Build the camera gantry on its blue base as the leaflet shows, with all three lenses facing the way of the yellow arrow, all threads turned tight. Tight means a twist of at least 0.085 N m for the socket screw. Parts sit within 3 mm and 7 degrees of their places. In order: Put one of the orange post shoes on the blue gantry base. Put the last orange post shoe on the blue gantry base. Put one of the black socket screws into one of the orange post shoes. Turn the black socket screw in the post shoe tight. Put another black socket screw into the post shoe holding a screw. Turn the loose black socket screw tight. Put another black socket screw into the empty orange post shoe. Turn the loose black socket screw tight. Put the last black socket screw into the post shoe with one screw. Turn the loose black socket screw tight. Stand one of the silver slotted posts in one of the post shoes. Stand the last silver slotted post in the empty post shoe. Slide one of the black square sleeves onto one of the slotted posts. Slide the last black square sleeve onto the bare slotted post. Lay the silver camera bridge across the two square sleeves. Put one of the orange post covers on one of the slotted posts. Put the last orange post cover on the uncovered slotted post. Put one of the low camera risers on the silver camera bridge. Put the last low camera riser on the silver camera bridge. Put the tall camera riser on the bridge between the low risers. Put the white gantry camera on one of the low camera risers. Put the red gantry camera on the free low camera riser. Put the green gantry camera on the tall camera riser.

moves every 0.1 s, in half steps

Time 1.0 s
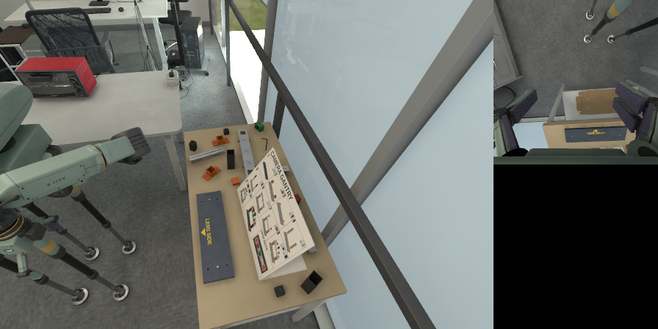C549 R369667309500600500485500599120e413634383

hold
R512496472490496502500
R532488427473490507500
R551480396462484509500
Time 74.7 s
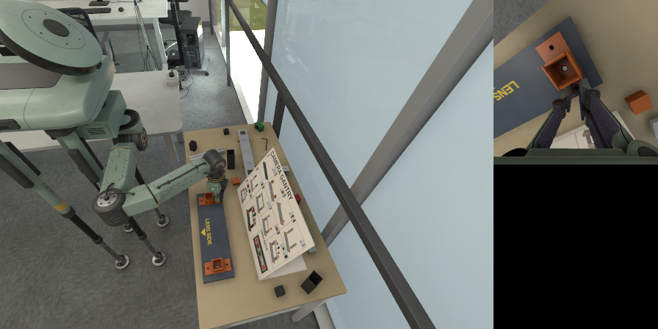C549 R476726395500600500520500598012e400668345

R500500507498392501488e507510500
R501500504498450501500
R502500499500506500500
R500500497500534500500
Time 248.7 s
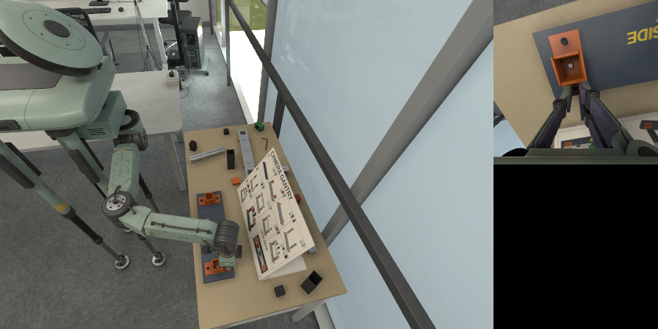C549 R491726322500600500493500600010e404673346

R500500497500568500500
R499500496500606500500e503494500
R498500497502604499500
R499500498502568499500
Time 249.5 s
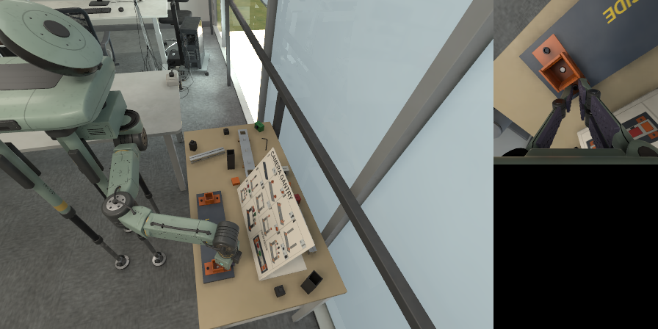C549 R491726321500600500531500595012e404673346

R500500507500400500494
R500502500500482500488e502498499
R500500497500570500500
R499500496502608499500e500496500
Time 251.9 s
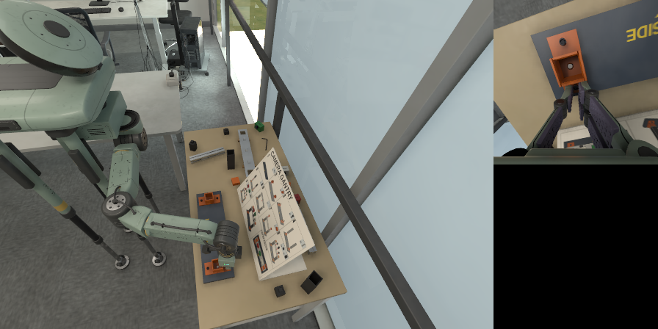C549 R491726322500600500515500599009e404673346

R498498497500606500500e500496500
R499498498500570500500
R500498500500522500510
R502498503500458500504
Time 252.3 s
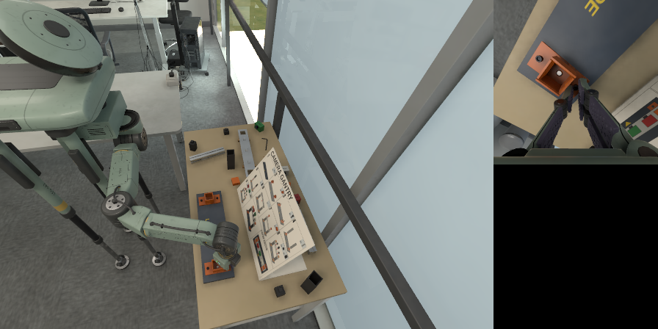C549 R491726321500600500561500579009e404672346

R502498506500408500500e504498499
R502500506500388500500
R501500504500398500487
R500502500500482500500e500500500
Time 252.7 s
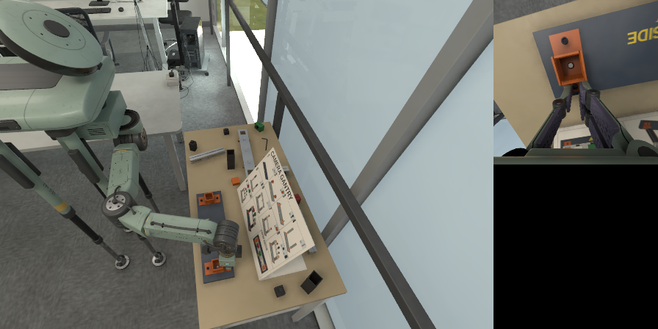C549 R491726322500600500492500600010e404673346

R499502498500570500500
R499502496500608500500e500498500
R497502495503606500500
R498500497502570499500
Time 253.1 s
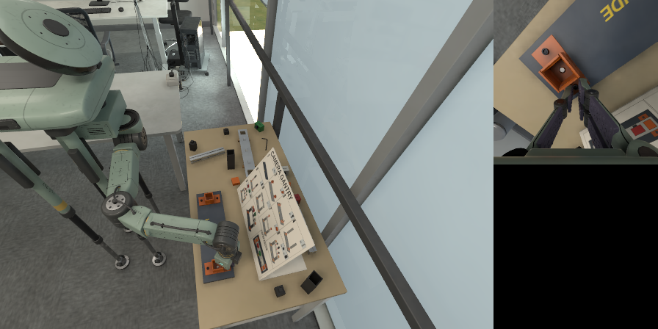C549 R491726321500600500553500585009e404673346

R498500501500520500510
R501500504500456500504e500496500
R502502506500406500500
R502500506500386500500e504498499
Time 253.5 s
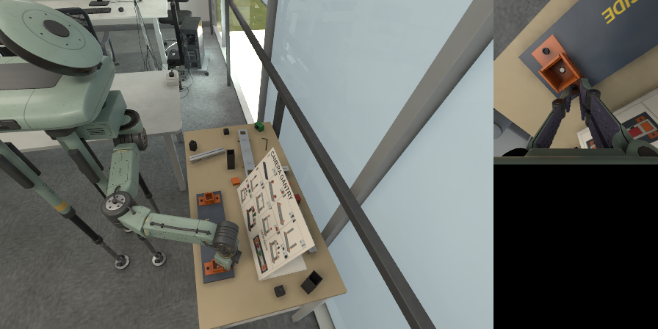C549 R491726322500600500532500595013e404673346

R502500506500398500487
R501500502500480500500
R500500497500568500500e503496500
R499500496500608500500
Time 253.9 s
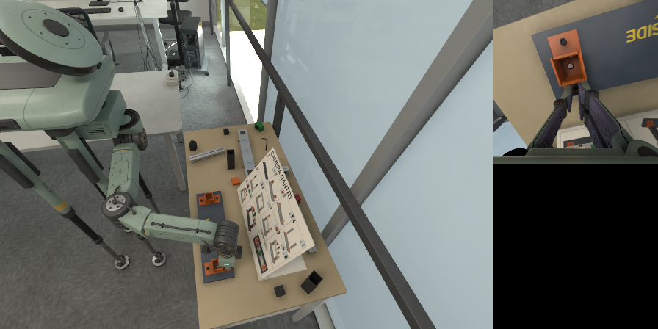C549 R491726322500600500515500599009e404673346

R497500495500608500500
R498500497500572500500e502498499
R500500500500520500510
R502500503500458500504
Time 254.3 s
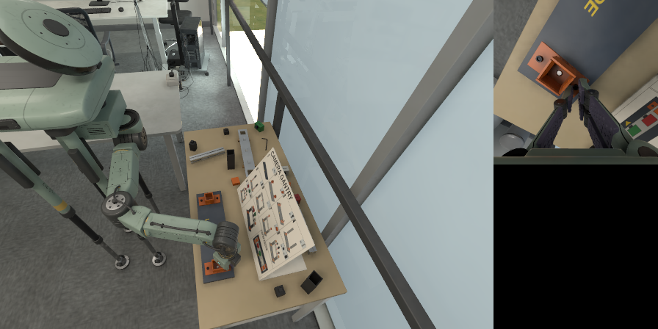C549 R491726321500600500561500579010e404672346

R502502506500408500500e500500500
R502500506500386500500
R501498504500398500487
R500500500500482500500e500498500
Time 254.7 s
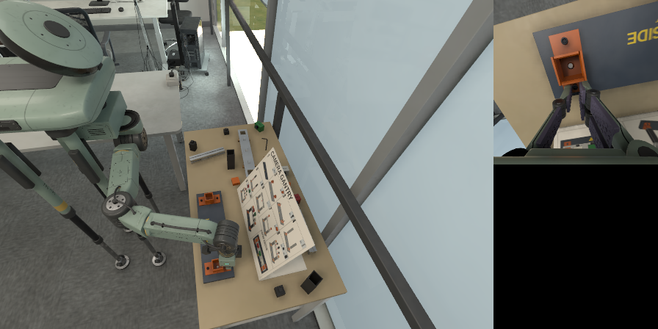C549 R491726322500600500493500600010e404673346

R500502497500568500500
R499502496500608500500e500498500
R497502495502608499500
R498502497502568499500
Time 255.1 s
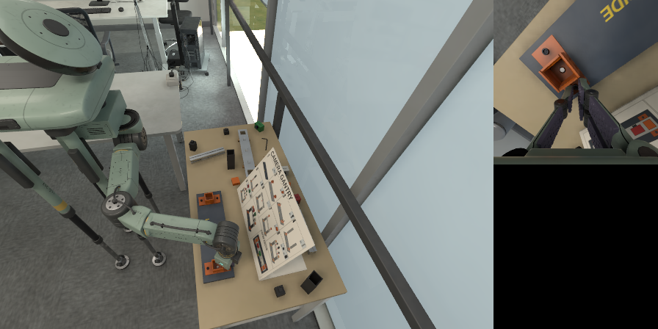C549 R491726321500600500553500585008e404673346

R500502500501520502510
R501502504501458502504e501494502
R502502506500416500500
R502502503500434500500
